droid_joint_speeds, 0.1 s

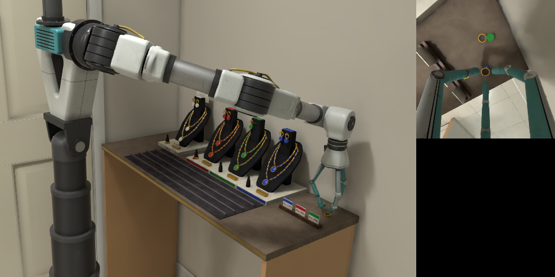R joints 69 52 -87 58 86 -72 75, 616 -552 33, 0 0 -100, 37 -93 0, 30, tips 0 -21 199, 19 11 199, -18 11 199. Torso joints 496. Base. Camera -651 -1277 722, 66 68 -32, 72 -69 4

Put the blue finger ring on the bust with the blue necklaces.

[-0.05, -0.02, 0.00, -0.04, 0.00, 0.06, -0.01, 0.83, 0.000, 0.000, 0.000, 0.000, 0.000, 0.000, 0.000, 0.000, 0.000, 0.000, 0.000, 0.000, 0.00]
